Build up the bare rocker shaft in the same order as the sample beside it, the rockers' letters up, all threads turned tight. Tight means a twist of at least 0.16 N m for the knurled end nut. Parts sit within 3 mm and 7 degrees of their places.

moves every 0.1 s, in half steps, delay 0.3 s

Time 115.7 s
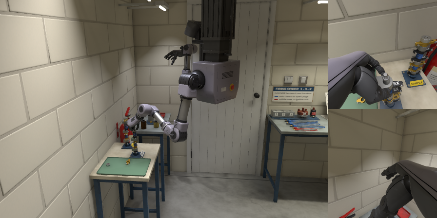C516 R509560797433574500458462582096t515488623i526605624m505606625r484606622l460602603e547610750 L439676702505590544599491507012t514473624i522434625m505457572r489460564l473462558e518661631

L493498498500542500500m500500497r500500497l500500498
L492498501500554500500
L492498503502558499500m500500497r500499497l500499498
L491498503502560499500
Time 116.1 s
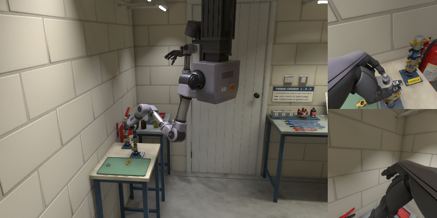C516 R509560797433574500458462582096t515488623i526605624m505606625r484606622l460602603e547610750 L439675702511590542599491493012t514473624i522434625m505457568r489460561l473462555e515660628

L491498505502560499500
L491498505500562500500m500499498r500499499l500499498
L494498506500560500500
L494498506500560500500
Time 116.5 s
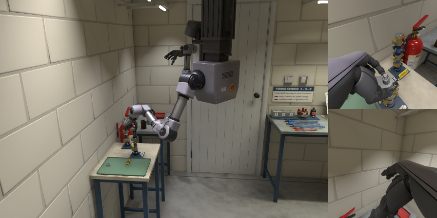C516 R509560797433574500458462582096t515488623i526605624m505606625r484606622l460602603e547610750 L438675702527590534588492452012t514473624i522434625m505457565r488459557l473461553e502653616

L494498506502560499500t504484496m500499499r500499499l500499499
L494498508502560499500
L497498509500560500500
L497500509500558500500
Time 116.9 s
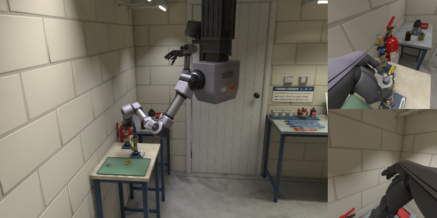C516 R509560797433574500458462582096t515488623i526605624m505606625r484606622l460602603e547610750 L437675703539590519559491420013t514473624i522434625m505456563r488458557l472461551e490646616

L499500509500552500500
L500500506500544500500
L499498504500526500500
hold
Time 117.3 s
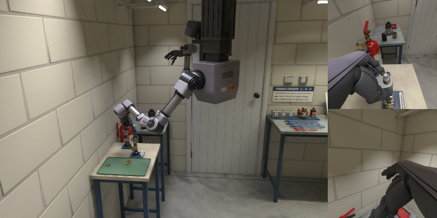C516 R509560797433574500458462582096t515488623i526605624m505606625r484606622l460602603e547610750 L437676704544590502520492402013t515473624i522434625m505455563r488457556l472460551e482643627

hold
hold
L498502501t501492498i499508498
L498504501t500499500i500500501
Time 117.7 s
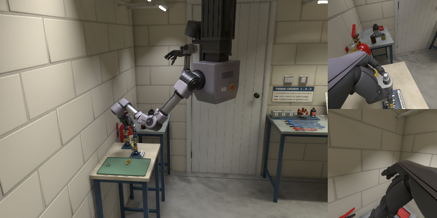C516 R509560797433574500458462582096t515488623i526605624m505606625r484606622l460602603e547610750 L437675704543590495504492400013t515473624i522434625m505455563r488457556l472460551e479642635

Lt500501500i500499500
hold
L500500500t500501500i500499499
hold
L498500501t500505500i500495500m500500501
